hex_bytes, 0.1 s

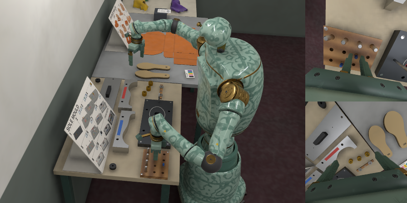R -60 1069 1803, 0 100 0, 53 0 85, 110. L 59 1217 1148, 0 100 -1, 8 1 100, 23. Base. Camera 1262, 2 61 79, 100 -4 0

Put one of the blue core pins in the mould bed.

80080080080080080000080180181E800800800CB2800800800
